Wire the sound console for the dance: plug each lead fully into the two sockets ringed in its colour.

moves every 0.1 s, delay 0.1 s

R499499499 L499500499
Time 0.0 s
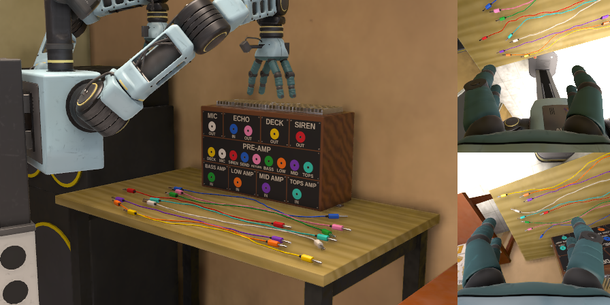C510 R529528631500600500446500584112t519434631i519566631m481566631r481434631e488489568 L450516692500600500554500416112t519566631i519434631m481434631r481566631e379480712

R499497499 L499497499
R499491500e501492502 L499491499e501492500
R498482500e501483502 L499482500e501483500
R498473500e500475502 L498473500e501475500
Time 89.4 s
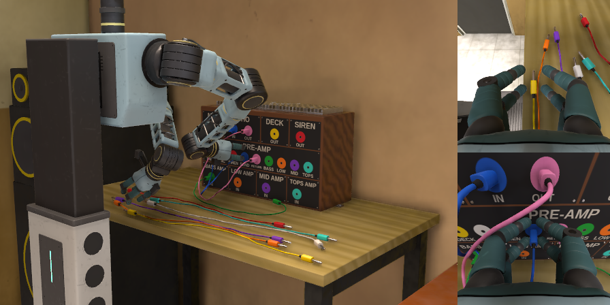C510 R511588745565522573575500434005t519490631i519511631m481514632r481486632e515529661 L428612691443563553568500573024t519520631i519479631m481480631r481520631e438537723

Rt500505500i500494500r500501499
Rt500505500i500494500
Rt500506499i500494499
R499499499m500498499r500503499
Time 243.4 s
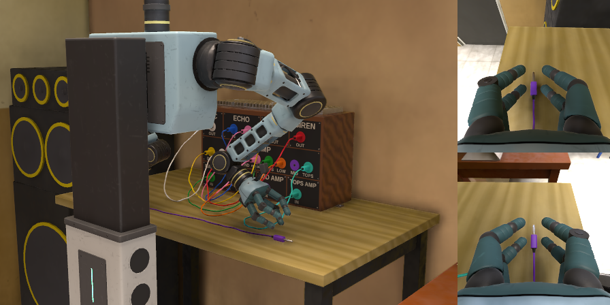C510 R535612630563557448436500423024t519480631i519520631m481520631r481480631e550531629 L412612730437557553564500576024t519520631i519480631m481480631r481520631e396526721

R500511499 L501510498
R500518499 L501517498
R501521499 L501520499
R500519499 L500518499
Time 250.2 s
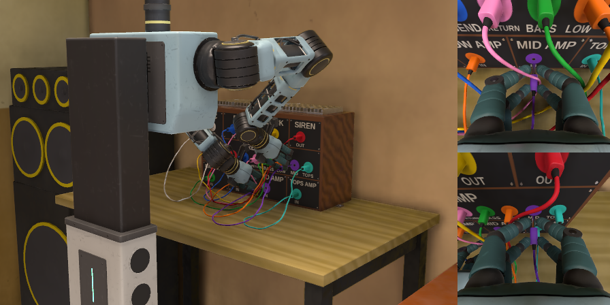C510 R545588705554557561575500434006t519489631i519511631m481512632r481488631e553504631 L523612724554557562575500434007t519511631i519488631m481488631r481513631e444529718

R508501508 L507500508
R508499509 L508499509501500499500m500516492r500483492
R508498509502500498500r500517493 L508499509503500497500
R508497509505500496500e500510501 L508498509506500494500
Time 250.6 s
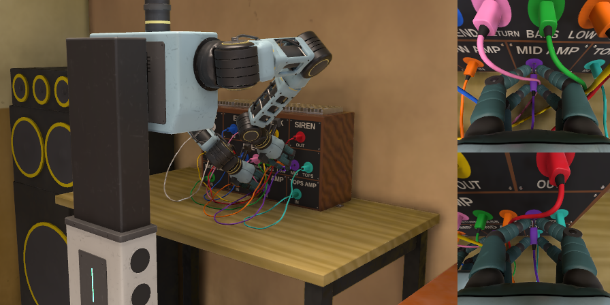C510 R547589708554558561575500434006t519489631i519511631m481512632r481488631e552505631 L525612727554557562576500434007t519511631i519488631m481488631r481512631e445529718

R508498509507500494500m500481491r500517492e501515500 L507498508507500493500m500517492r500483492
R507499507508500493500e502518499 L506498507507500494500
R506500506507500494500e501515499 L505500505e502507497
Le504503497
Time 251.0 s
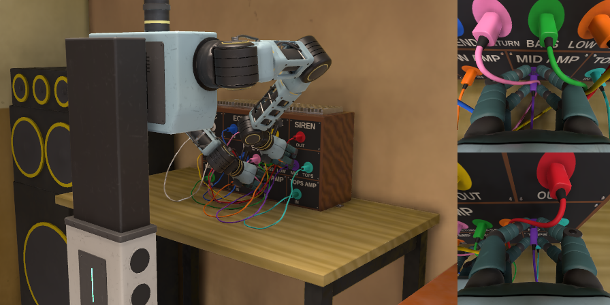C510 R549588711557551564575500434006t519489631i519511631m481512631r481488631e552509631 L528611730557549566575499434007t519511631i519488631m481487631r481512631e446531717

R503499503r500518492 Lm500518492
hold
Rm500481491
hold
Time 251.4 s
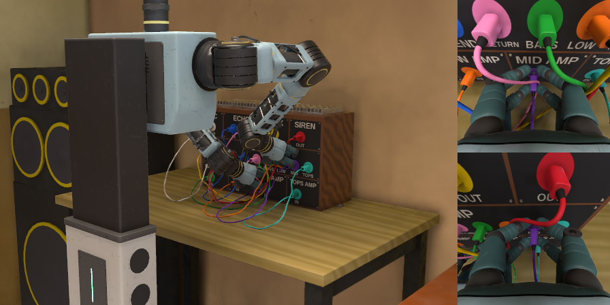C510 R550588711558547566575500434006t519489631i519511631m481512631r481488631e552511631 L528611730558548566575500434007t519511631i519488631m481487631r481512631e447532716

Rt500505500i500495500m500490496r500510496 Lt500495500i500505500m500509497r500491497
R502499501m500497499r500503499 L502500502m500503499r500498499
Rt500492500i500507500m500504499r500496499 L501500501t500506500i500494500m500497500r500504500
R500500499501500499500t500488500m500505499r500495499 L500501500501500499500t500510500i500491500m500496500r500506500
R498500497t500487500m500505499 L498501497502500499500m500495500r500506500
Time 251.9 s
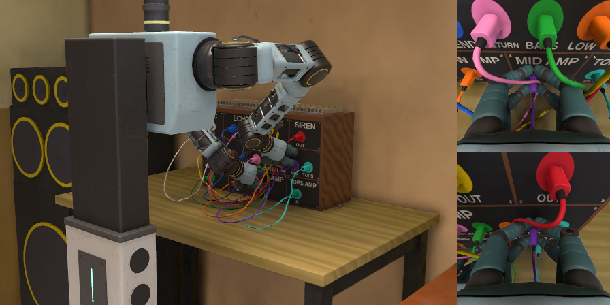C510 R550588712559547566575500434002t519491631i519509631m481513631r481486631e553511631 L528611730558547566575500434002t519509631i519491631m481486631r481513631e447532716

R496500495503500497500t500491500m500504500r500497500e500507500 L497500495503501497500t500505500r500505500
R496499495504500496500m500502501e500511499 L496500495505501496500m500498500
R496500495505500495500m500500501r500500501e501515498 L496501496506500495500r500502500e498511496
R496500496506500495500t500499500e501516498 L496501495506500495500e499514494
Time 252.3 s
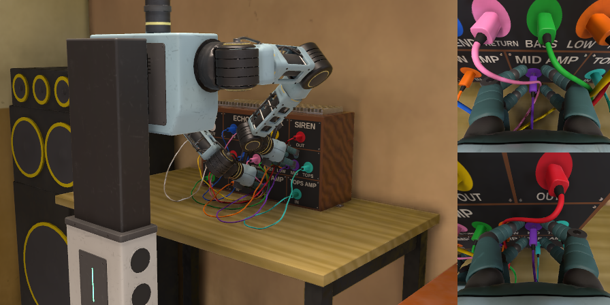C510 R550589711559545567575500434022t519479631i519517631m481518630r481482631e553513631 L528612730559545567575500434019t519518631i519483631m481482631r481518631e447533716

R494502493506500494500t500501500e500518498 L495502493506500495500m500501500e495517496
R492501491507500494500t500502500i500494500m500495500r500505500e500517498 L493500492506500494500t500495500i500505500m500506500r500496500e494516496
R492501491505500495500t500504501m500494500r500506500 L493500492505500495500t500494500r500495500e496513496
R494500492504500497500t500504501r500506500 L494500494504500496500t500494500i500505500m500506500e498509496
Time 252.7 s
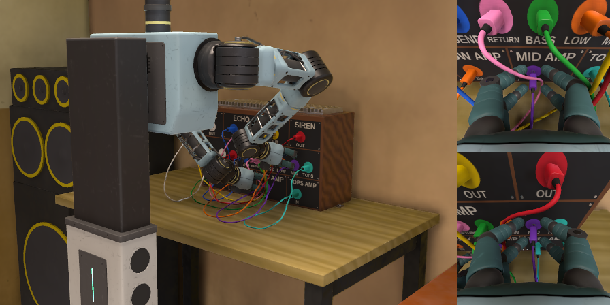C510 R548589709562535570575500434022t519478631i519517631m481517631r481483631e553518630 L526612728562536570575500434018t519517631i519483631m481483631r481519631e445538715

R496500495502500498500t500505500i500494500m500494500r500506500 L497500496t500494500i500505500m500506500r500495500
Rt500506500i500494500m500494500r500506500 Lt500494500i500505500m500506500r500495500
R500500499t500506500i500494500m500494500r500506500 L500499499501500500500t500494500i500505500m500506500r500495500
R501499500t500506500i500494500m500494500r500504500 L500499500t500494500i500505500m500506500r500495500
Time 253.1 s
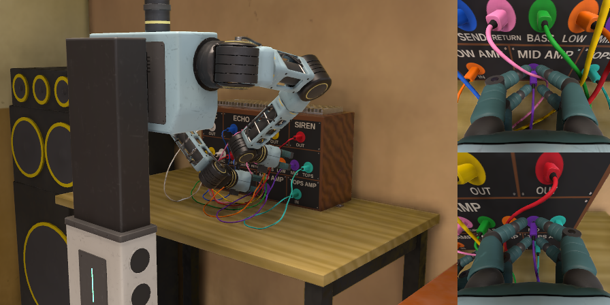C510 R547589707563531571575500434009t519484631i519509631m481510631r481490632e553520630 L525612727563531571575499434004t519509632i519489631m481490631r481513631e444540714

Rt500506499i500494499m500499499r500501499 L501499500t500494500i500505500m500501500r500495500
R502499501t500506500i500494500 L502499501t500494499i500506500m500500499r500499500
R502499502t500505500m500500499 Li500507499r500500499
Rt500506499 Lt500497498m500503498r500498499
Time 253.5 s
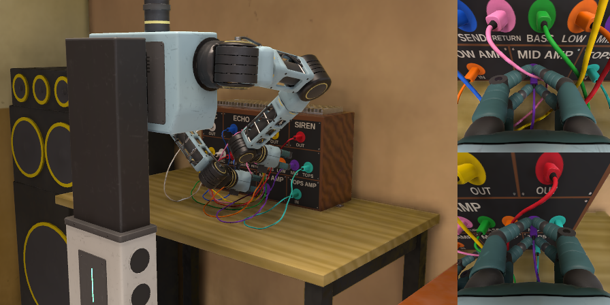C510 R547589707563531571575500434000t519491631i519504632m481509632r481490632e553520630 L525612727563531571575500434000t519505632i519492632m481491632r481510632e445540714

Rt500507499 Lt500486492i500521488m500521490r500481491
Rt500507499 Lt500475484i500535474m500535477r500466478
Rt500507499 Lt500468476i500543460m500543463r500458465
Rt500510494i500483491m500486494r500513494 Li500543461m500542464
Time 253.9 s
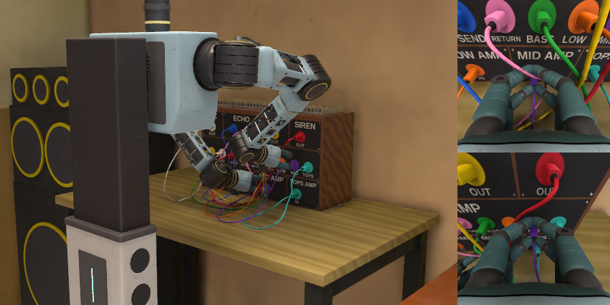C510 R547589708563531571575500434000t519493633i519505633m481510632r481490631e553520630 L525612727563531571575500434000t519504631i519494632m481493631r481509631e445540714

Rt500521488i500468479m500471484r500529484
Rt500530479i500456463m500460469r500540469 Lt500470478
R501500500t500531477i500455458m500457464r500543464 L501500500
R502500501t500531477m500458464 L502500502
R504500503 L504500504
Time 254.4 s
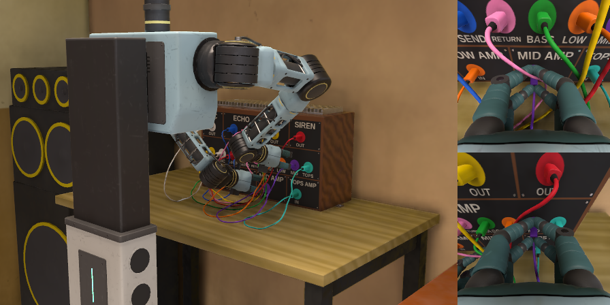C510 R547589708563531571575500434000t519496631i519505633m481508631r481492631e553520630 L525612727563531571575500434000t519503631i519494632m481494631r481508630e445540714

R507500505t500530478 L506500506
R509500508 L508501509
R511501510e503504496 L510501512
R513501511e503507496 L512501514
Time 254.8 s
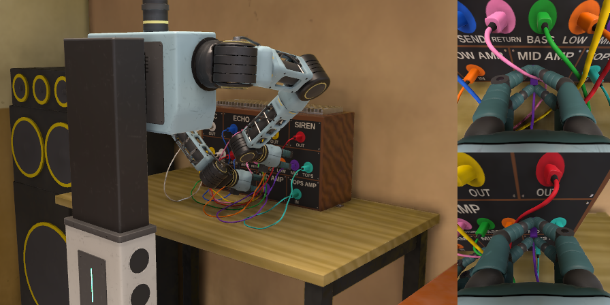C510 R547589708563531571575499434000t519496631i519505633m481508631r481492631e552520630 L526612727563531571575500434000t519503631i519494632m481494630r481508630e445540713

R514502512e504509494 L515501517r500460466
R515502513 L516502518
R514502512 L513502515
R514502513 L513503515
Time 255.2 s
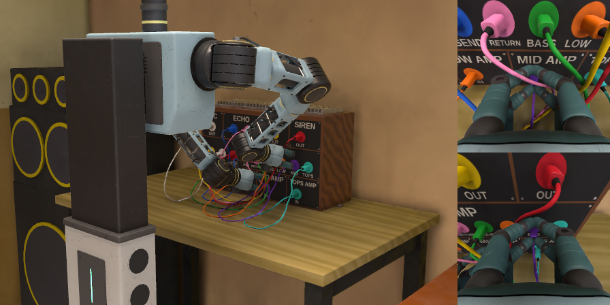C510 R549589710563532571575500434000t519496631i519505633m481508631r481492631e554522628 L527612729563532571575500434000t519503631i519494632m481494630r481507630e446539713

hold
R514502512 L513503515
hold
hold
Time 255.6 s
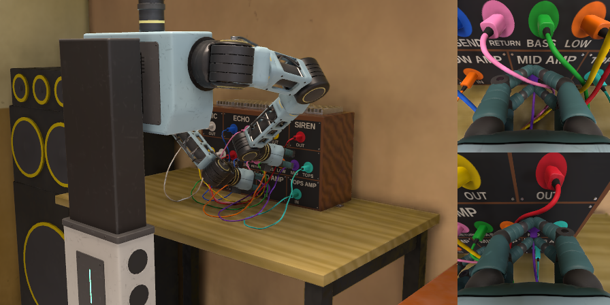C510 R549588710563532571575499434000t519496631i519505633m481508631r481492631e554522628 L527612729563532571575500434000t519503631i519494632m481494630r481507630e446539713

R511502509t500527481i500458463m500461469r500539469 L510503512t500473481i500539466m500538470r500463471
R509502506t500509492i500478483m500480486r500521486 L507503509t500491492i500520484m500519487r500481487
R505502502t500484500i500511497m500509499r500491499 L504503505t500516500i500490498m500489500r500510500
R502502499t500476501i500526499m500523501r500478501 L501503501t500523500i500476499m500476501r500523501
R500501497t500473501m500526501r500475501 L499502498t500524502m500473502r500525502
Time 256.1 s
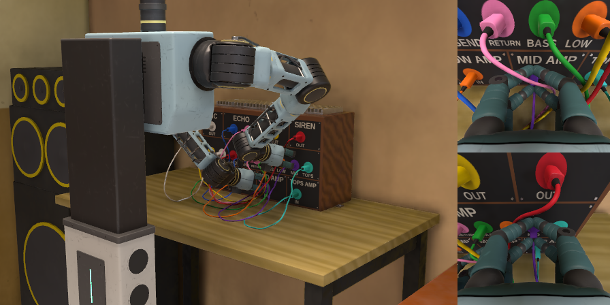C510 R549589710563532571575500434000t519492630i519505631m481508629r481491629e554522628 L527612730563532571575500434000t519506629i519494630m481493629r481509629e446539713

R497500495t500478500i500519501m500522501r500476501 L497500495t500516501i500482501m500477501r500524501
Rt500485499m500508500r500491500 L495498493t500509500m500491500r500518500
R495497494t500491499m500501500r500499500 Lt500505500m500499500r500513500
R497498496500500500500t500496499r500503500 L497499496500500500500r500508500
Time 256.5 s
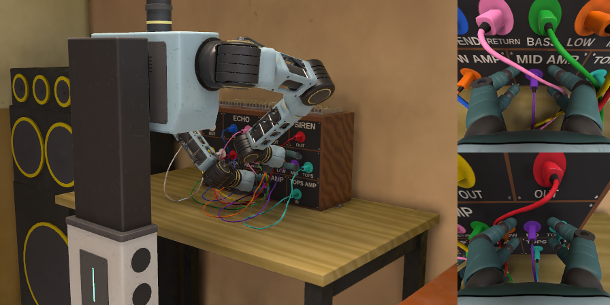C510 R550589710563531571575500434048t519465631i519529632m481533631r481466631e554522628 L528613730563531571575500434043t519530631i519471631m481467631r481533630e445540714

R497499496499500501500t500499500m500498500 L497499497499500501500t500499500i500502500r500503500
R494498493496500504500t500502500r500502500 L494498493496500504500t500491498i500512498m500511498r500487499
R490495489492500507500t500503501 L490495488493500507500t500483496i500523493m500522494r500473495
R487493485489500509500t500504501 L487493484490499510500t500480494i500528490m500528491r500468492
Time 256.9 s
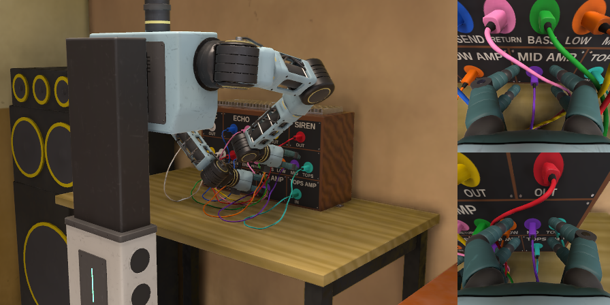C510 R548589708562533571575500434052t519462630i519530631m481531631r481469631e555522628 L526612728563533570575500434041t519530631i519473631m481470631r481536630e444539714

R484492482488500511500t500504501 L485492482488499511500t500488497i500517495m500517495r500480495
R484492481487500511500t500504500 L484491481487500512500t500495501i500505501m500505500r500494500
R483493481487500512500t500503500 L483492481486500512500i500497504m500496503r500503503
R484492482487500511500t500502500 L484492482487500511500t500501502i500495504m500494504r500506503
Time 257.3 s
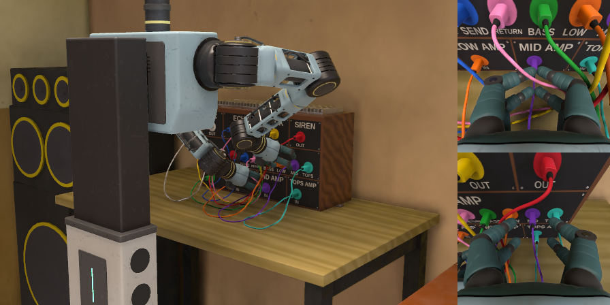C510 R544587703558549565575500434047t519467631i519530631m481531631r481469631e558516625 L521611723557549565575500434000t519512627i519496624m481493625r481509625e441533718

R485493483488500511500 L486493483488500510500t500501502i500496503m500495503r500505503
R489495487491500508500 L490495488492500508500i500496503m500496503r500505503
R493497492494500505500 L493497492495500505500t500501501i500496502m500497502
hold
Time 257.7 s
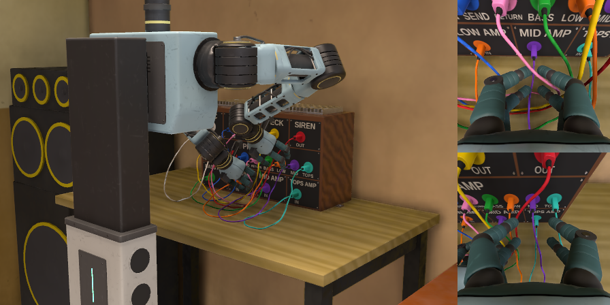C510 R538585697550564558575500434045t519469631i519530631m481531631r481469631e561512622 L516609717551565557575500434006t519513630i519491629m481487629r481515629e438528721

R499499498 L499499498499500501500t500502501i500497501m500497501r500503501
Li500498501
Lt500501501
hold
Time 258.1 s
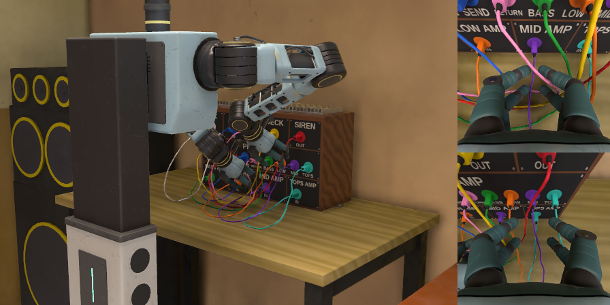C510 R538585696549567556575499434045t519469631i519530631m481531631r481469631e561511622 L516608716549567556575500434011t519514631i519488630m481485630r481518631e437527721

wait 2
R498499497t500493500i500508499m500507500r500493500 L498499497t500501500i500498500m500499500r500502500
R496497494 L496498494t500509500i500490501m500491501r500508500
R493495490i500506500 L493496490t500519500i500480501m500482501r500516500
R490494486i500503500 L490494487t500521500i500477500m500480500r500518500
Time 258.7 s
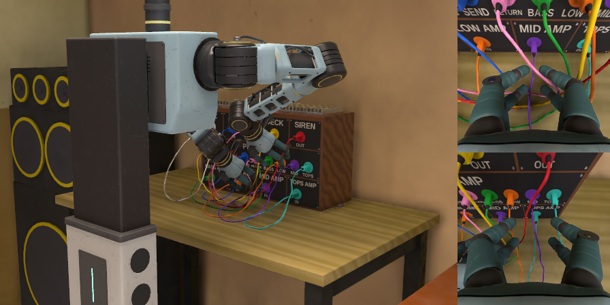C510 R537585696549567556575499434055t519464631i519535631m481535631r481465631e561511622 L515608716549567556575500434016t519517631i519485631m481482631r481520631e437527721

R489494484m500502500 L489493484t500516500m500485500r500516500
R489493482 L487492483t500511500r500513500
R490494478 L485489482t500504500r500509500
R491494473 L482486481t500500499r500507500
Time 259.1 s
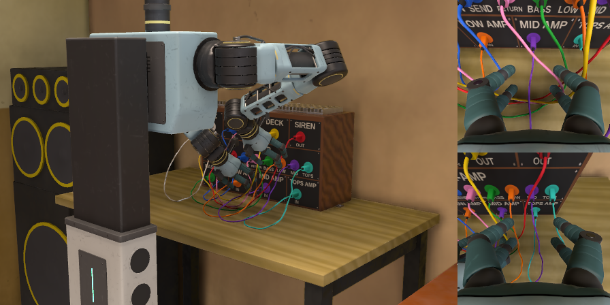C510 R534583691549567556575500434059t519462631i519538631m481538631r481463631e562510621 L512606711549567556575500434059t519539631i519463631m481463631r481537631e436527722

R492495468 L479483480t500499500i500502500m500502500r500501500
R492495465 L477481479t500494499i500512499m500511498r500488499
R493495465500501500500 L477481480t500499500i500500501m500499500r500497500
R494496467 L479483482i500497500m500497500r500499500
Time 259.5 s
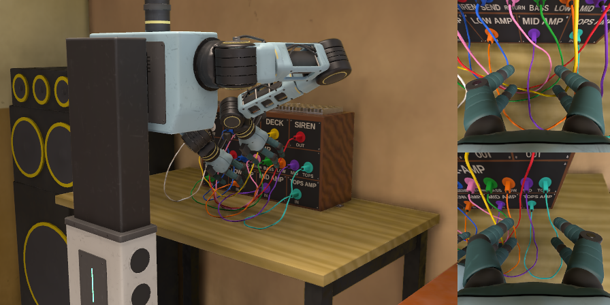C510 R532581683549567556575500434059t519462631i519538631m481538631r481463631e564509618 L506602705549567556575500434060t519539631i519463631m481463631r481541631e434526723

R495497476 L484487486
R497499485 L490492491r500503500
R498500493500500500500
R499500497 L498498498
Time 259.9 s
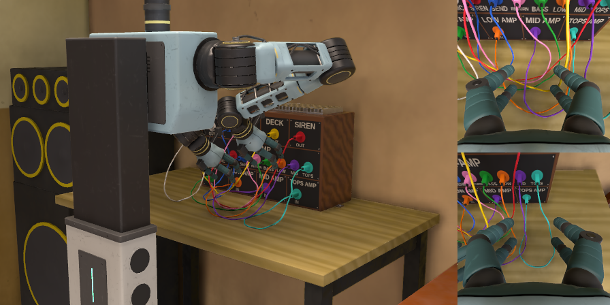C510 R530580673549567556575500434059t519462631i519538631m481538631r481463631e565509616 L500596700549567556575500434059t519538631i519463631m481463631r481537631e432525723

L499499499
hold
Lr500499500
hold
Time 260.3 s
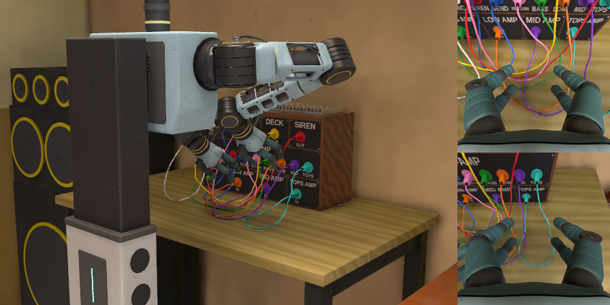C510 R529580672549567556575500434059t519462631i519538631m481538631r481463631e565509616 L499596699549567556575500434060t519538631i519462631m481462631r481538631e432525723

hold
hold
hold
hold
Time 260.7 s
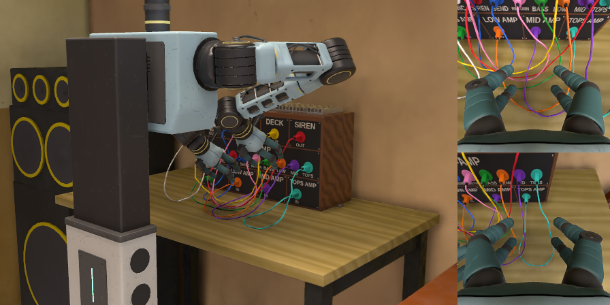C510 R529580672549567556575500434059t519462631i519538631m481538631r481463631e565509616 L499596699549567556575500434060t519538631i519462631m481462631r481538631e432525723

hold
hold
hold
hold
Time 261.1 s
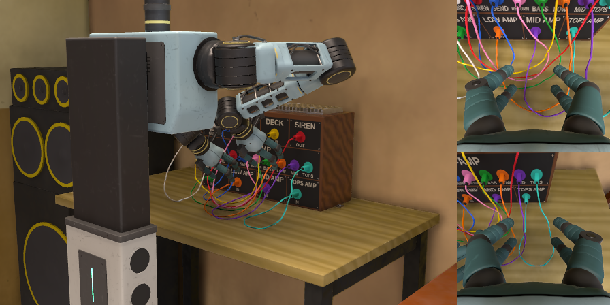C510 R529580672549567556575500434059t519462631i519538631m481538631r481463631e565509616 L499596699549567556575500434060t519538631i519462631m481462631r481538631e432525723

hold
hold
hold
hold
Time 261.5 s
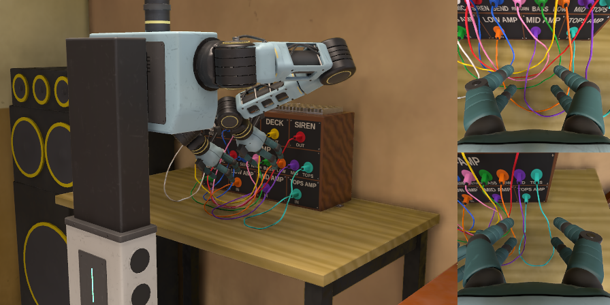C510 R529580672549567556575500434059t519462631i519538631m481538631r481463631e565509616 L499596699549567556575500434060t519538631i519462631m481462631r481538631e432525723

hold
hold
hold
hold
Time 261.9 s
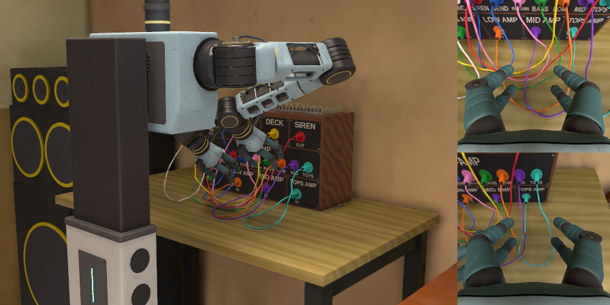C510 R529580672549567556575500434059t519462631i519538631m481538631r481463631e565509616 L499596699549567556575500434060t519538631i519462631m481462631r481538631e432525723

done
